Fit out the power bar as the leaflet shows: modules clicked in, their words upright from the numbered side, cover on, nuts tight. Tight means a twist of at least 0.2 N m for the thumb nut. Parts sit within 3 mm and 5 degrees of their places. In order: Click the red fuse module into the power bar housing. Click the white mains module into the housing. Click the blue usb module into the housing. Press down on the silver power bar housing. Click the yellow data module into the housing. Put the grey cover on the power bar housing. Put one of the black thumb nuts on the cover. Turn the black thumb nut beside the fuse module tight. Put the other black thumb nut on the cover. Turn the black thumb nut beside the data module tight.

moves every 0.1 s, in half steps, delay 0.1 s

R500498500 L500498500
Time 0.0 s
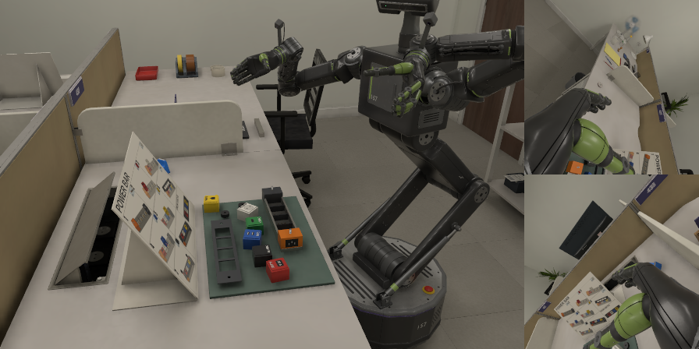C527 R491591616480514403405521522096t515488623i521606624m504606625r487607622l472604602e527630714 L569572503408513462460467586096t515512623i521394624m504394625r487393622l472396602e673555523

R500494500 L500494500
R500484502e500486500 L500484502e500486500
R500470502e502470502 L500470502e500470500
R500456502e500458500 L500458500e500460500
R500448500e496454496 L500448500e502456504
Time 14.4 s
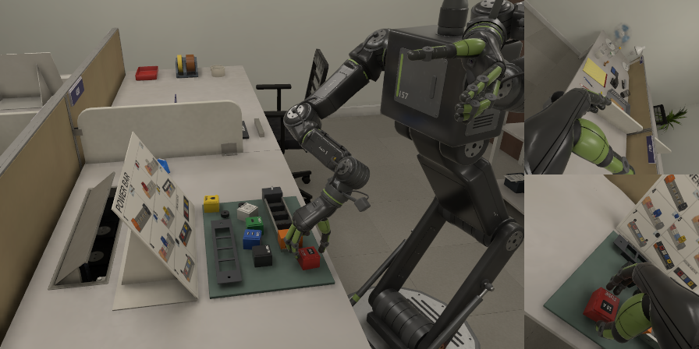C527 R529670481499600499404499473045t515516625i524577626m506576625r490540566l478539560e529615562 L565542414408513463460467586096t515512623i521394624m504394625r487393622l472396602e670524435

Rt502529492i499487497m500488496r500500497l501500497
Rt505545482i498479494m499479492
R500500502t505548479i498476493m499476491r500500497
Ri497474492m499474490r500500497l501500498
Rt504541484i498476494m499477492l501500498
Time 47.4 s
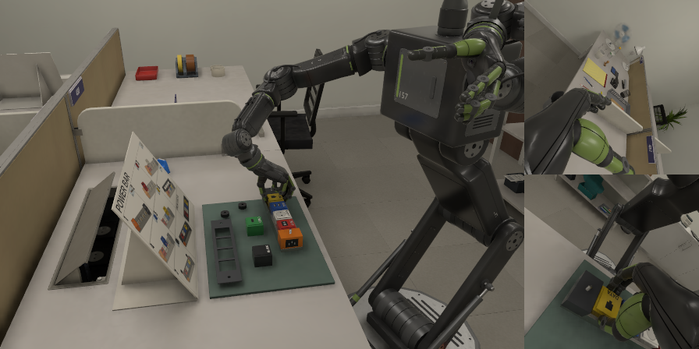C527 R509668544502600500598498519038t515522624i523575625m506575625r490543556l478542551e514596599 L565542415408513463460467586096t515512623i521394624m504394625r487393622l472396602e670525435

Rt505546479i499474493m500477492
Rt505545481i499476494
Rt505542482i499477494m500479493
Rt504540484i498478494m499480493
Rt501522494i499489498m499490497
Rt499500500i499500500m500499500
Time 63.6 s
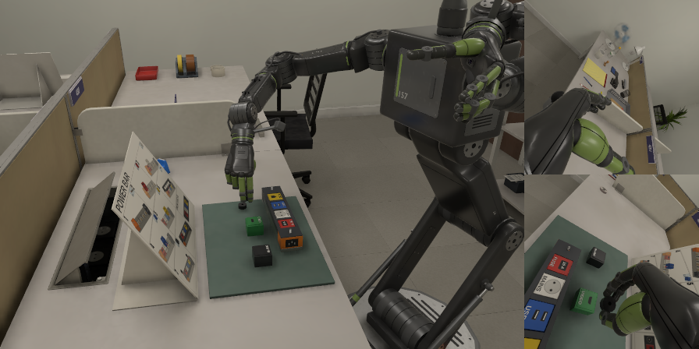C527 R491652520501600499502499400019t516529624i524564625m506564625r490542556l478542551e516589615 L565542415408513463460467586096t515512623i521394624m504394625r487393622l472396602e670524435

R546500464498420500500
R546498464498420500500e488510424
R546498464500420502500t500507498r500501500e490504414
R546498464500422502500e494504408
R546498464500422500500e499502402
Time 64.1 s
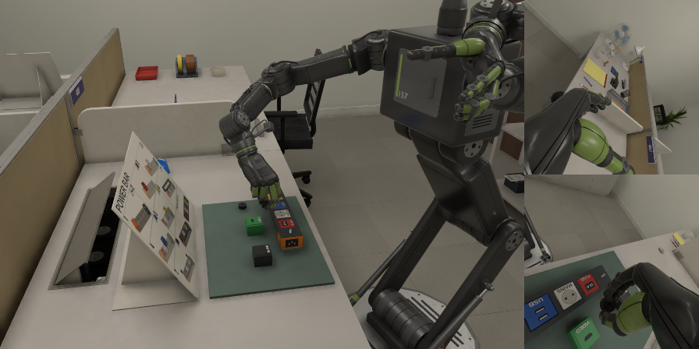C527 R504652510500600499570499429019t515530624i524564625m506564625r490543556l478542551e513593596 L565542415408513463460467586096t515512623i521394624m504394625r487393622l472396602e670524435

R546498464500422500500e507498400
R544496464500422502500e513494397
R542498466500426502500e519494401
R537510474500438500500e524500419
R527518481500454500500e525504435
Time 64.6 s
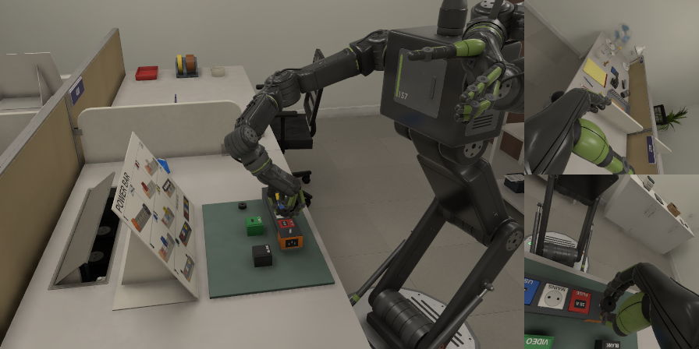C527 R516653499501600499600499493019t515530624i524564625m506564625r490543556l478542551e515592569 L565542414408513463460467586096t515512623i521394624m504394625r487393622l472396602e670524435

R514524491500474500500e520508463
R504524500e511510481
R502514504
R502504502
hold
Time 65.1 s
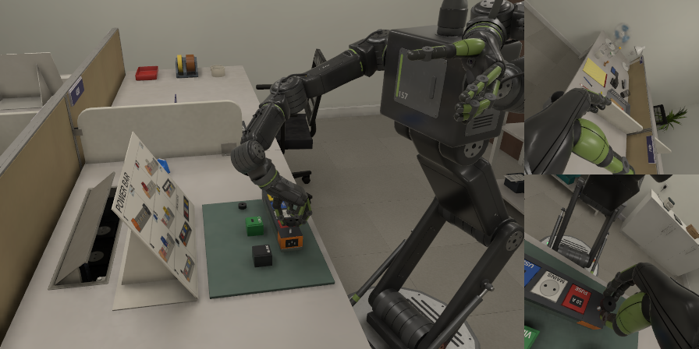C527 R519658497501600499600499509019t515530624i524564625m506564625r490543556l478542551e519594560 L565542415408513463460467586096t515512623i521394624m504394625r487393622l472396602e670524435

hold
R500504502500500502500
R498512502
R500514502
R502512502
R500512502
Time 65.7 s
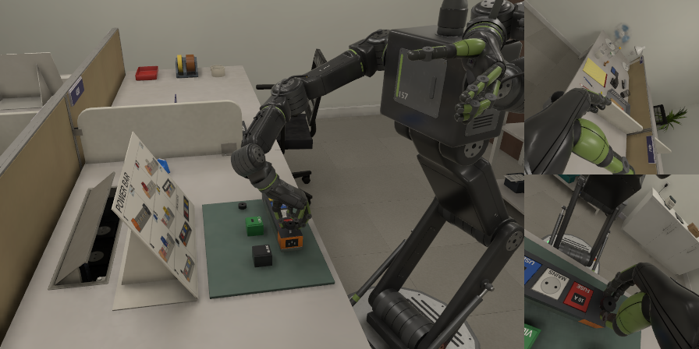C527 R518661497500600499600500509019t515530624i524564625m506564625r490543556l478542551e520595559 L565542414408513463460467586096t515512623i521394624m504394625r487393622l472396602e670524435

R500510502
hold
R500502502
hold
hold
R502496502500534500500t500508498i499494498m500496499
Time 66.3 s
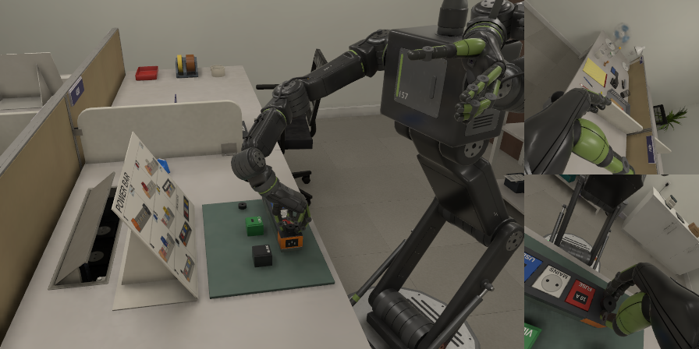C527 R518663497500600499600500509019t515530624i524564625m506564625r490543556l478542551e520596558 L565542415408513463460467586096t515512623i521394624m504394625r487393622l472396602e670524435

R502492502500570500500t501512497i498492498m500495498
R502494502498588500500t501513497e475512595
R500494502498598500500m500495498
R500494502498602500500t501511497e485500601
R500496502498600500500t501509498i499494498m500496499
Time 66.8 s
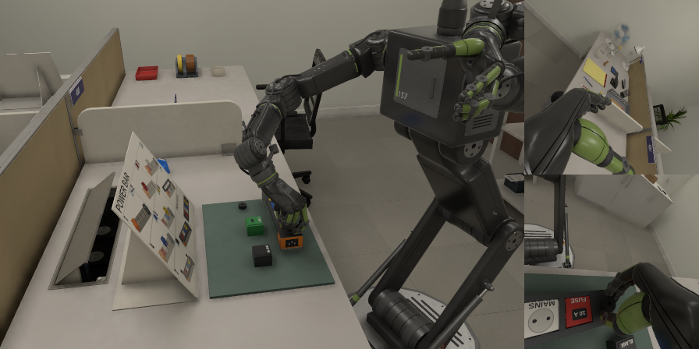C527 R518662497499600500586500449018t515530624i523564625m507563625r490543556l478542551e516599577 L565542415408513463461467586096t515512623i521394624m504394625r487393622l472396602e670524435

R500496502498588500500t501506498m500498499
R500496502498578498500t501504499i499496499r500500501l500500501
R500496502498574498500t501503500i500497500m500499500r500499502l501499502e502502542
R502496502498574500500t501504499r500499503l501499503e516534533
R502496502498576500500t501505499i499496499e531566527
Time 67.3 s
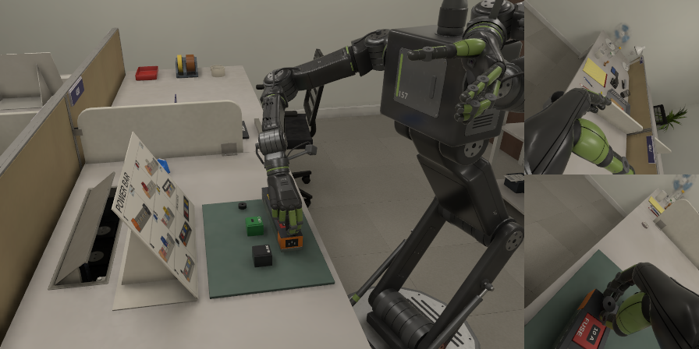C527 R518662497500600500522500403020t515529624i524564625m507564625r490543557l478541551e514598595 L565542414408513463460467586096t515512623i521394624m504394625r487393622l472396602e670524435

R502498502500582500500t502504499i499498499e547588512
R500498502500592500500t502503499r500500501l500500501
R500498502500602500500i500499499r500499502l500499502
R500498502500604500500t502502499m500499499
R500496504500600500500t501503499r500499502l501499502
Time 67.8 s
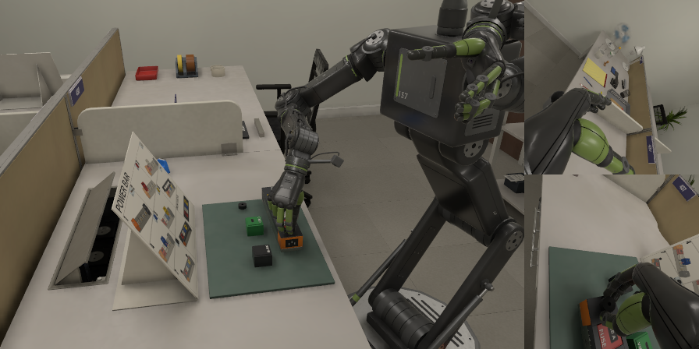C527 R518662498501600499444500417020t514528624i524564625m507564626r490542560l478540554e525617596 L565542415408513463460467586096t515512623i521394624m504394625r487393622l472396602e670524435

R500498504502590500500t502508499i499496500m499497499e533536428
R500498504504576500500t502513497i499494499m499495498r500501499l500501499e521518431
R502498504504562500500t503517496i499492498m499493498r500500497l500501498
R502500504502542500500t501508498i500496499m500497499r500500499l500500499
R500500504502522500500t500499500i500501500m501501500r500499501l500499501
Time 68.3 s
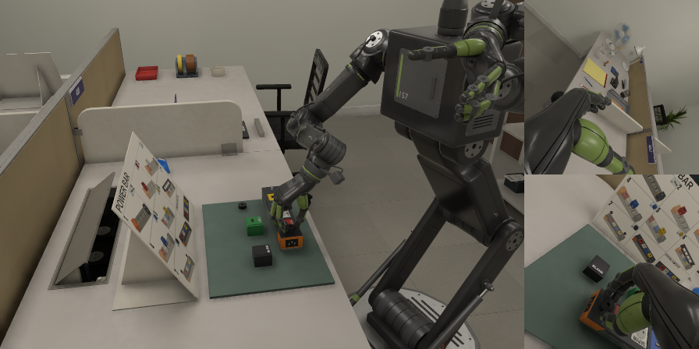C527 R518662498501600498402501480019t515529624i524563626m506563625r490542560l478540555e533626580 L565542414408513463460467586096t515512623i521394624m504394625r487393622l472396602e670524435

R500498502502496500500t500496500i500503500m501503500
R500496502502466500500t500495500i500505500m500505500
R500496502500438500500t500492500i500509500m500510500r500500502l501500501e468474552
R500496502500416500500t501494500m500508500l501500502
R502498504500402500500t501497500m500505500r500500502
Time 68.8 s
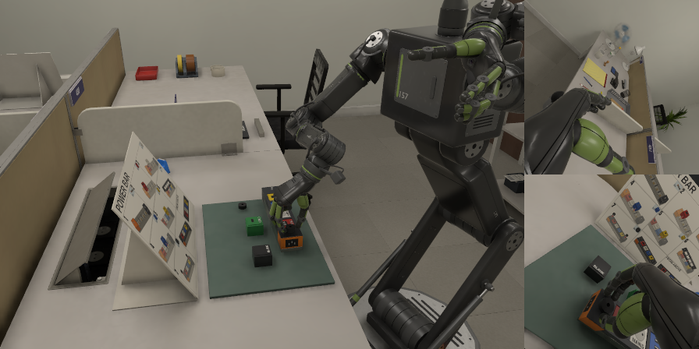C527 R518661497501600499406500465030t514524624i524568626m507568625r490541562l478539556e531624583 L565542414408513463460467586096t515512623i521394624m504394625r487393622l472396602e670524435

R502498502500396500500r500500502l500500502
R502498502498400500500r500500502l500500502e462442550
R502498502498406498500r500500502
R502498502500410498500e462436510
R500498500498416500500r500500501
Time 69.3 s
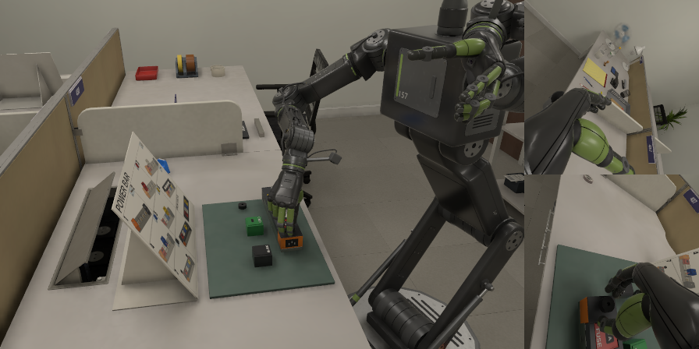C527 R519662498500600500472500404038t515520624i524573626m507573625r490541565l479539559e521610598 L565542415408513463460467586096t515512623i521394624m504394625r487393622l472396602e670524435

R498496500498422500500
R500496500498422498500
R502496502500420498500
R502496500500416500500
R502498500500408500500
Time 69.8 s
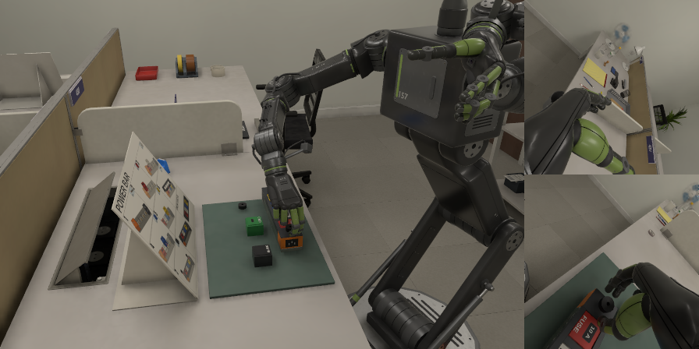C527 R518661497500600500546500411038t515520624i524573626m507573625r490541566l479539559e516602591 L565542415408513463460467586096t515512623i521394624m504394625r487393622l472396602e670525435

R502498502500402500500
R502498502500398500500
R502498502500402500500t500505500i500494500m500495500
R502500502500420500500
R500502504502442502500t500505500i500494500m500495500e517480433
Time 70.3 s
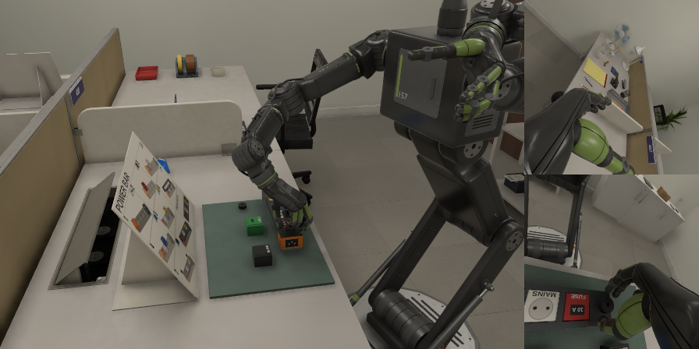C527 R519661497501600498598499482036t515521624i524572626m507572625r490541566l479539559e518600567 L565542414408513463460467586096t515512623i521394624m504394625r487393622l472396602e670524435

R500500504502468502500t500504500i500495500m500495500
Rt500504500m500496500
Rt500501500m500499500
Rt500505499i499497499m500499499r500500499
Rt501510497i499495498m500497498r500500497l500500498
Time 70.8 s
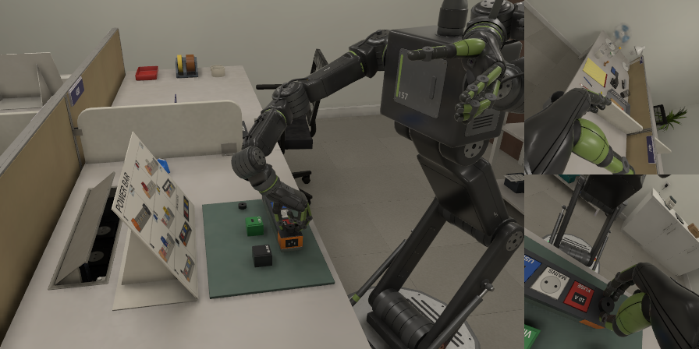C527 R519662497500600499600500509023t515527625i524565626m506565625r490541566l479539559e521598559 L565542415408513463460467586096t515512623i521394624m504394625r487393622l472396602e670524435

Rt501513496i499494498m500495498l501500497
R500500502500522500500i499494498r500500497
R500500502500554500500t502512497i499492498m499495499r500500497l501501497
R500500504498580502500t502508499i499494499m499497500
R500500504498594502500r500500497l500500498e481518601
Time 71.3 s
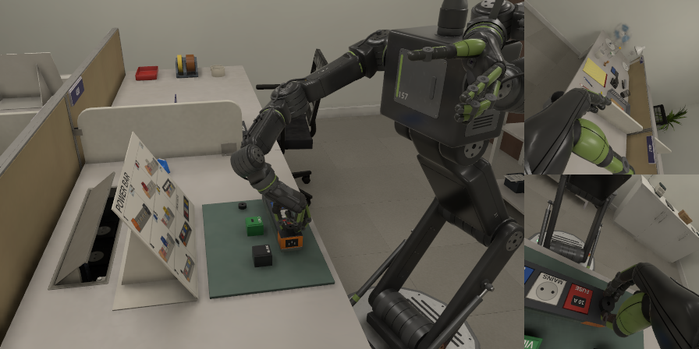C527 R518662497500600500600500490019t514530624i524564625m506563624r490540562l479539556e519599564 L565542414408513463460467586096t515512623i521394624m504394625r487393622l472396602e670524435

R500500504498600500500t502511497i499493498m500498499r500500497l500500498
R500502502498602498500m500497499l500500498
R500502502498598498500t502510497i499494498r500501497l500501498e496502582
R500500504498590500500t503508498m500498499l500501498
R502500504498584500500t503510497m500498499e513522551
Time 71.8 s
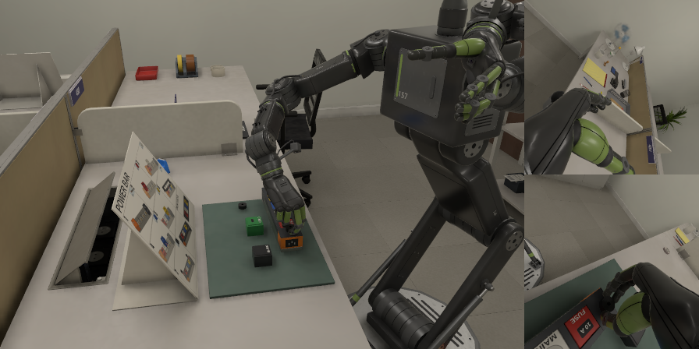C527 R518662497500600500552500415018t514529624i524563625m506563624r490541558l479540553e516602590 L565542415408513463460467586096t515512623i521394624m504394625r487393622l472396602e670525435

R502500504498582500500t503511497i498493498m500497499r499501499l500501499e524542537
R500500502500580500500t503513497i498492498m500496499
R500500502500582500500r499502499
R500500502500588500500t504513497m500495498
R500500502500594500500t504512497
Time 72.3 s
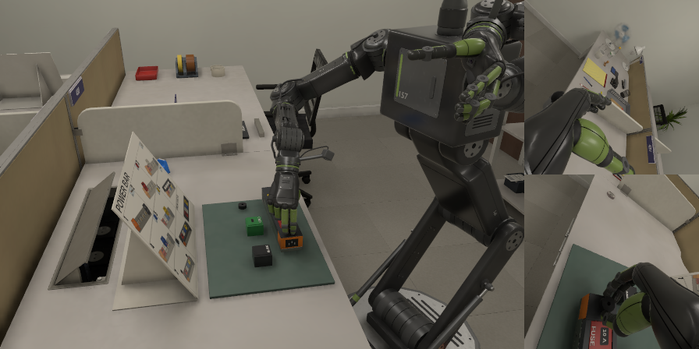C527 R518662498501600499477500403018t514530624i524563625m506563624r490542556l478542551e521610598 L565542415408513463460467586096t515512623i521394624m504394625r487393622l472396602e670524435

R500500504500600500500t503510497i499494498m500497498
R500500504500600502500t503509498m500498500
R500500502502592502500t502507498i499495498m500499499
R500500502502578500500t502509498i499494499e531528430
R500500504502562500500m500498499
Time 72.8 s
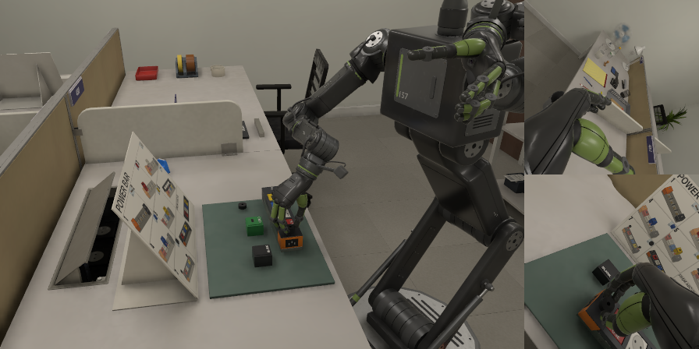C527 R518662498501600498410500457019t515529624i524563625m506562624r490543556l478542551e531625586 L565542414408513463460467586096t515512623i521394624m504394625r487393622l472396602e670524435

R500500504502544500500t502506499i499497499m500499500
R500500504504524500500t501500500i500500499
R500498504502498500500t500498500i500502499m500502500
R500496502502470500500t500496500i500504500m500504500
R500496502500442500500t500492500i500509500m500509500r500499502l500499501e470478548
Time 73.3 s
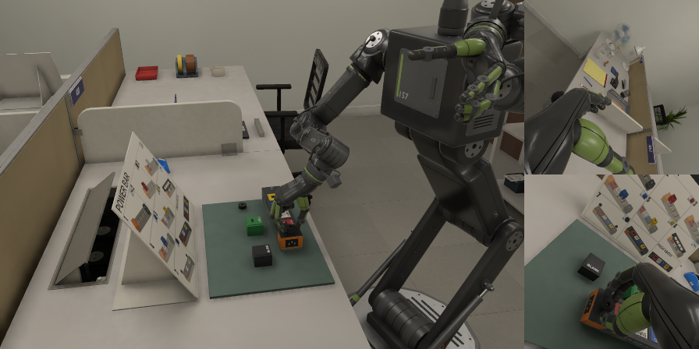C527 R518662498501600499401501487021t515527624i524564625m506563624r490543556l478542551e535627578 L565542414408513463460467586096t515512623i521394624m504394625r487393622l472396602e670524435

R500496502500416500500m500508501r500498504l500499504
R500496502500402500500t501496500m500506501r501497505l500499503
R502498500498398500500r500499506l501499505e461448566
R502498500498400500500r500500504
R500498502498404500500r500500504l500500503
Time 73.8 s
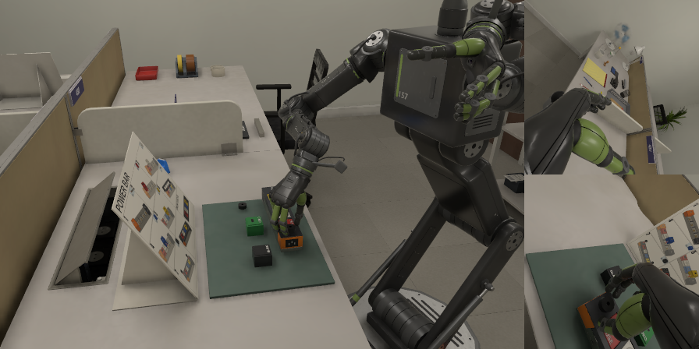C527 R518662498500600500438500422037t515520624i524573625m506572625r490540561l478540555e525618594 L565542415408513463460467586096t515512623i521394624m504394625r487393622l472396602e670524435

R500496502498410498500l500500502e463436512
R500496500498416498500r500500502
R498496500498420500500
R502496500498420500500r500500501l501500501
R502494500500420500500
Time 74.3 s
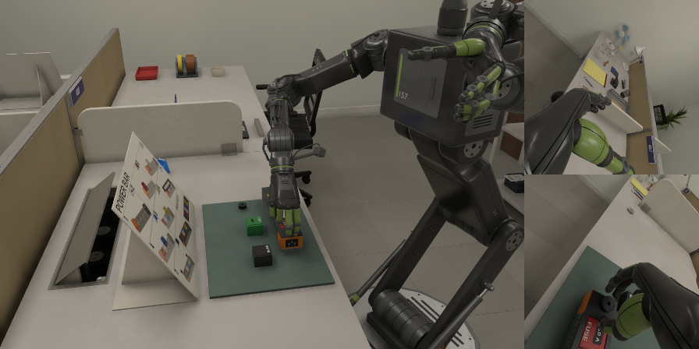C527 R518662498500600500516500401037t515520624i524573625m506573625r490541565l478540558e517604596 L565542414408513463460467586096t515512623i521394624m504394625r487393622l472396602e670524435

R502496500500418500500
R500496500500410500500l500499501
R502498502500402500500
R502498502500400500500
R502498502500402500500t500505500i500495500m501495500
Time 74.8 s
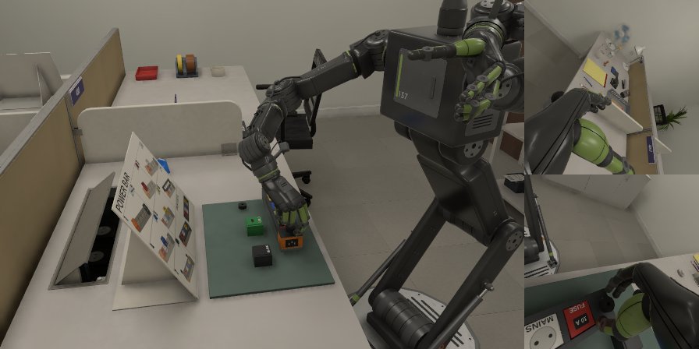C527 R518662497499600499584500445037t515520624i524573625m506573625r490540566l479539560e517602579 L565542414408513463460467586096t515512623i521394624m504394625r487393622l472396602e670524435

R502500502502416500500i500490500
R500500502502438502500
R500500504502466502500t500504500i500496500m500495500
Rt500503500i500498500
Rt500503500
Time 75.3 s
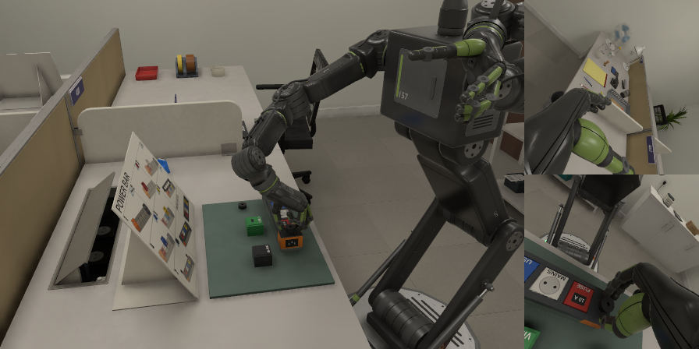C527 R519662497500600499600500509025t515526624i524564625m507567625r490540566l479539560e521599559 L565542414408513463460467586096t515512623i521394624m504394625r487393622l472396602e670524435

Ri499499500
Rt500507498i499496499m500497498r500500498l500501498
Rt501513496i499494498m499494497r500500497l501500497
Rt501514496i499493498m499493497
R500500502i499492498r500500497l501501497
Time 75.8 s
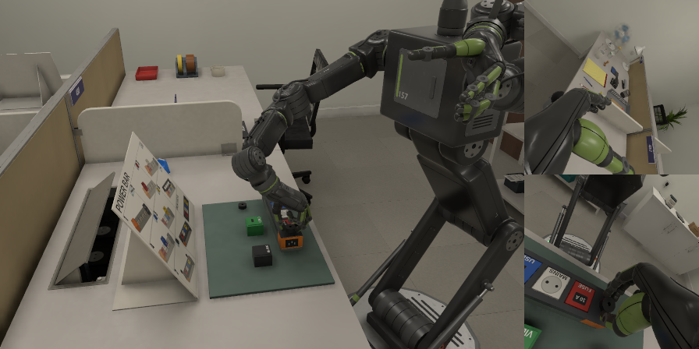C527 R518662497500600499600500509020t515529624i524564625m506564624r490540564l479539558e521599559 L565542414408513463460467586096t515512623i521394624m504394625r487393622l472396602e670524435

Rr500500497l501501497
hold
Rr500500497l500500498
hold
R502498502498518500500m500495499r500501497l500500498e491498518
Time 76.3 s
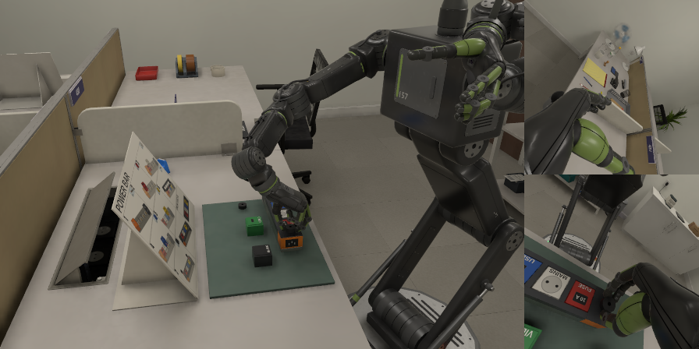C527 R518662497500600500600500509018t516530624i524563625m506563624r490540560l479540554e521599559 L565542414408513463460467586096t515512623i521394624m504394625r487393622l472396602e670524435

R502498502498550500500
R502498502498578500500
R502500502498594500500t501513496r499501498l500501499
R500500502498600500500e487514599
R500500502498600500500
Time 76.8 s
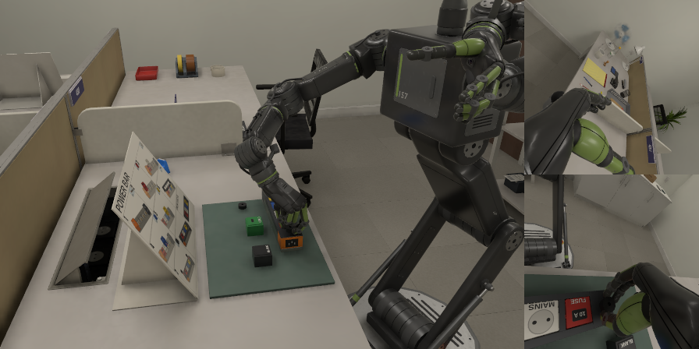C527 R518662497499600499586500449018t515530624i524563625m506563625r490541557l479541552e517602575 L565542415408513463461467586096t515512623i521394624m504394625r487393622l472396602e670524435

R500500502498596498500
R500498502498590498500t502512497r500502499l500501499
R500500502498586498500e511520552
R500500502498582498500e520536537
R500500504500580500500
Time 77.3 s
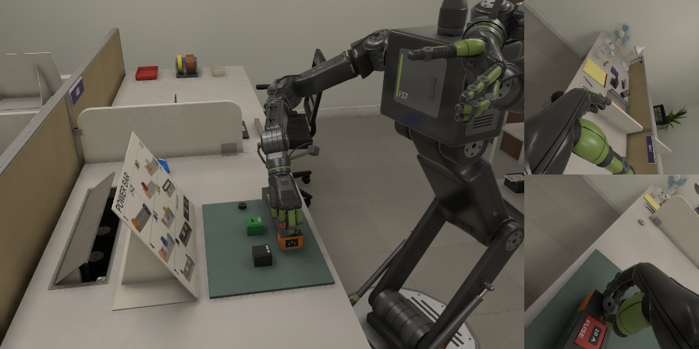C527 R518662497500600499517499401018t514529624i524562625m506563625r490543556l478542551e517605595 L565542414408513463460467586096t515512623i521394624m504394625r487393622l472396602e670524435

R500500504502584500500t502511497i499494498
R500500504500592500500m500496498
R500500504500598500500t502509498i499495499m500496499
R500500504500600500500
R500500504502598500500i498494498
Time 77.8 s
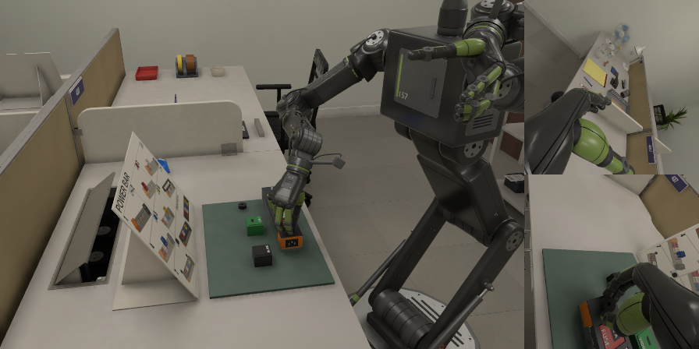C527 R519662498501600498437499422018t514530624i524563625m506563625r490543556l478542551e525617596 L565542414408513463460467586096t515512623i521394624m504394625r487393622l472396602e670524435

R500500504502592500500
R500500504502580500500t502507498i499495498m500497498
R500500504504562500500t502506499i499496499m500498499e523516443
R500500504502542500500t501504499i499498499m500499499
R500498504502522500500t500501500i499500500m500500501
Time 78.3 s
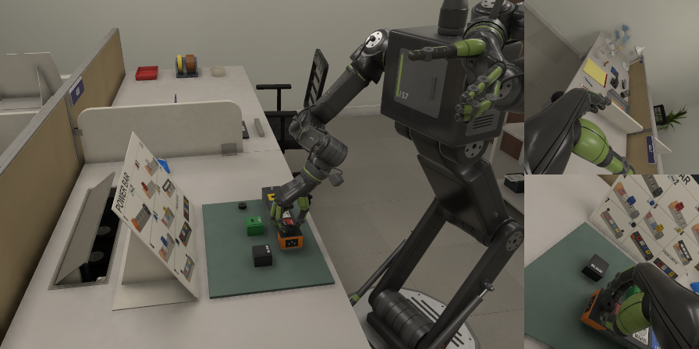C527 R518662498501600498401501484019t515529624i524563625m506563625r490543556l478542551e534627580 L565542414408513463460467586096t515512623i521394624m504394625r487393622l472396602e670524435

R500498504502498500500t500499500i500502500m500502501
R500496504500470500500t500496500i500504500m500504500
R500494504500442500500t500492500i500509500m500509500r500499502l500499501
R500496502500416500500t500491500r500498504l500498504e461466568
R502498500500402500500t500495500m500506500r500496505l501497504
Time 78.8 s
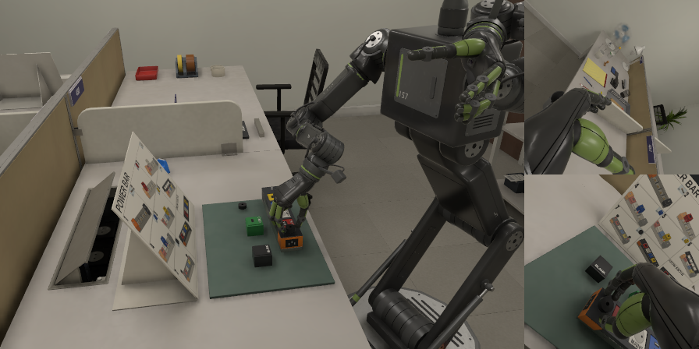C527 R518662498501600500409501459031t515523624i524570625m506569625r490543556l478541551e532626583 L565542415408513463460467586096t515512623i521394624m504394625r487393622l472396602e670524435

R502498500498398500500r500498506l501498505
R502496500498398500500l501500503
R500496500498404500500l500500503e460438532
R500496500498410498500r500500502l500500503e459432512
R500496502498416498500r500500502l500500502
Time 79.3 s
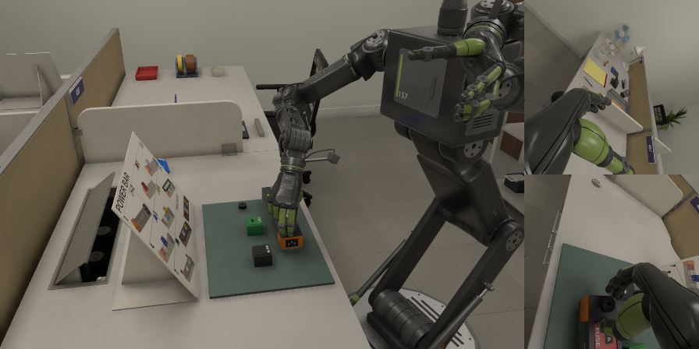C527 R518662498500600500478500402038t515520624i524573625m506573625r490540563l478539557e522612598 L565542414408513463460467586096t515512623i521394624m504394625r487393622l472396602e670524435

R500494502498420500500r500500502l501500502
R500496500498420500500r500500502
R502496498498420498500
R502496500500418498500
R502496500500410500500
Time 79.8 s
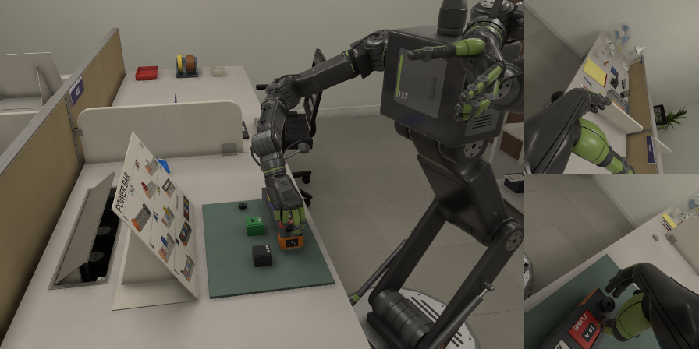C527 R518662497500600500552500414038t515520624i524573625m506573625r490540566l479539560e516603592 L565542415408513463460467586096t515512623i521394624m504394625r487393622l472396602e670524435

R502496500500402500500
R502496502500398500500
R502498502500402500500t500506500i500495500m500495500
R502500502500418500500t500510500i500491500
R500502502500438502500t500504500i500496500
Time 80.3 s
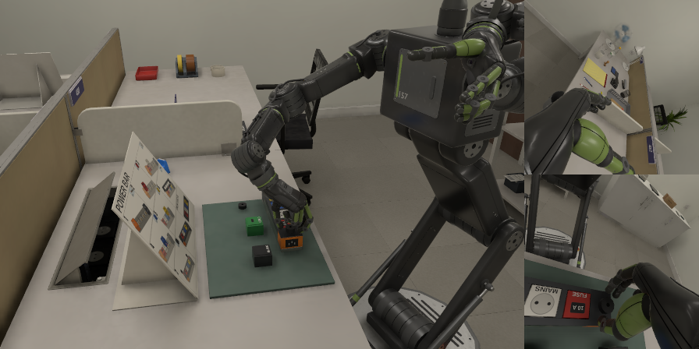C527 R519662497501600498599499488033t515522624i524571625m506571625r490540566l479539560e518601568 L565542414408513463460467586096t515512623i521394624m504394625r487393622l472396602e670524435

R500502504502466502500t500503500i500495500m500495500
Rt500498500m500495500
Rt500502500i500499500m501500500
Rt501508498i500497499m500498499r500500498l500500498
Rt501515497i499494499m500496498r500500497l500500497
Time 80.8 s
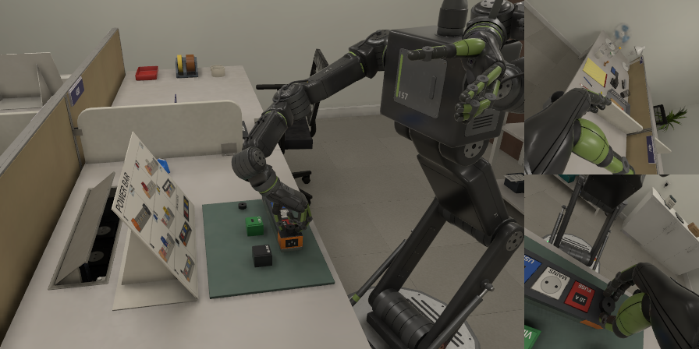C527 R519662497500600499600500509024t515526624i524565625m506566625r490540566l479539560e521599559 L565542415408513463460467586096t515512623i521394624m504394625r487393622l472396602e670524435

Rt501516496i499493498m500494498r500500497l501500497
Ri499493498m500495498r500500497l501500497
R504496502498526500500t501514496i499492498m500495499r500500497e489500527
R502496502498562500500l500500498
R502498502498584500500t502515496i499493498r500500497l500500498
